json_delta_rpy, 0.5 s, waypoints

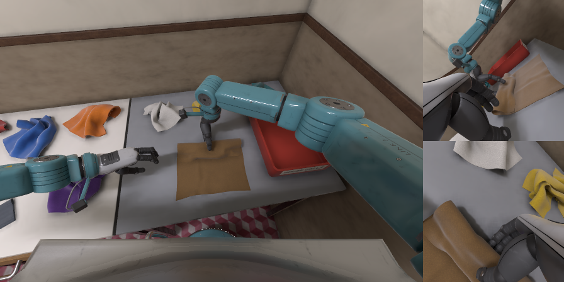R 464 11 33, -58 -10 -80, 79 13 -59, 36, tips 15 20 124, 21 72 125, 4 71 125. L 359 202 78, 25 -35 -91, -43 80 -42, 40, tips 15 -19 124, 21 -74 125, 4 -74 125. Base. Head 0 57. Camera 143 0 555, 54 0 -84, 0 -100 0

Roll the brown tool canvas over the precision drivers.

{"right": {"position": {"x": 4.1, "y": 0.5, "z": 1.9}, "rotation": {"roll": 0.9, "pitch": -3.3, "yaw": -0.4}, "grip": 0.61, "thumb": {"thumb_x": 0.0, "thumb_y": -10.0, "thumb_z": 0.0}, "index": {"index_x": 0.0, "index_y": 11.9, "index_z": -0.2}, "middle": {"middle_x": 0.0, "middle_y": 12.4, "middle_z": -0.3}}, "left": {"position": {"x": 0.1, "y": -0.1, "z": -0.1}, "grip": 0.42, "thumb": {"thumb_x": 0.1, "thumb_y": 0.8, "thumb_z": 0.2}, "index": {"index_x": 0.3, "index_y": -0.1, "index_z": 0.0}, "middle": {"middle_x": 0.0, "middle_y": -0.4, "middle_z": -0.2}}, "base": {"forward": -0.1, "left": 0.0, "turn_left": 0.0}}
